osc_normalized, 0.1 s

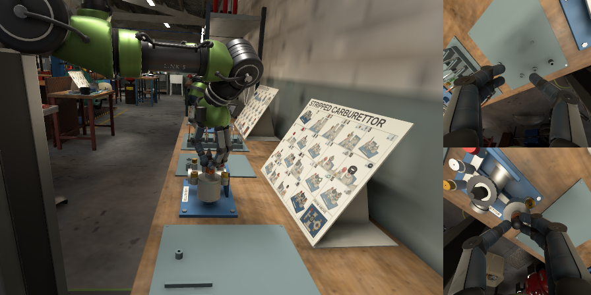R 412 -57 122, 1 0 -100, 75 -66 1, 13, tips 0 -18 145, 12 12 147, -12 11 147. L 397 238 145, 15 18 -97, -62 -75 -24, 40, tips 0 29 146, 12 -28 146, -12 -28 146. Base. Camera 388 -641 331, 8 96 -28, 100 -7 6

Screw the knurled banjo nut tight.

[0.000, -0.002, -0.001, -0.005, 0.001, 0.007, 0.80, 0.000, 0.018, -0.004, 0.000, 0.000, 0.000, 0.000, 0.000, 0.000, 0.000, 0.000, 0.000, 0.000, 0.000, 0.000, 0.36, 0.000, 0.000, 0.000, 0.000, 0.000, 0.000, 0.000, 0.000, 0.000, 0.000, 0.000, 0.000]
